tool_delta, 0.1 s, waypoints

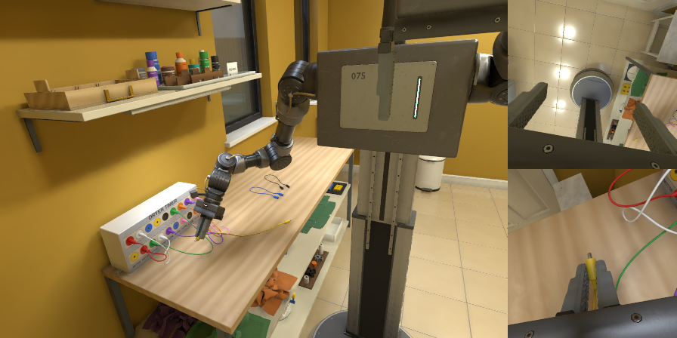R -245 598 882, -39 78 -49, -78 0 63, 11. L 200 75 310, 0 100 0, -85 0 52, 110. Base. Camera 717, -3 38 93, 100 8 0

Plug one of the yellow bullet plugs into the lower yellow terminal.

R559517531479500527489 L499500501 B500500500
